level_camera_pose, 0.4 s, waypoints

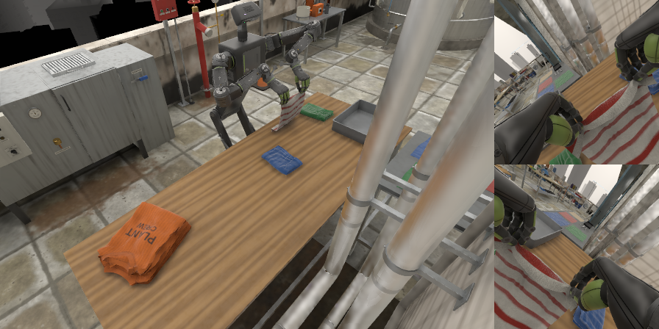R 193 859 1468, 18 98 -4, 79 -17 -58, 0, tips 16 45 122, 21 59 126, 4 56 124, -13 52 121, -27 54 109. L 308 859 1586, 3 98 -20, -58 18 80, 0, tips 16 -45 122, 20 -59 125, 3 -56 124, -12 -53 122, -28 -55 109. Base. Camera 1113, -3 68 73, 100 4 0
R548715617518598496579483442000t500500500i500500500m500500500r500500500l500500500 L577715647503598480442518580000t500500500i500500500m500500500r500500500l500500500 B500500500

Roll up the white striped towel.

R555724610520598494579480442000t502523488i499482492m500495498r500501500 L584723640505598479443520579000t502479489i500517494m501506497r500499500
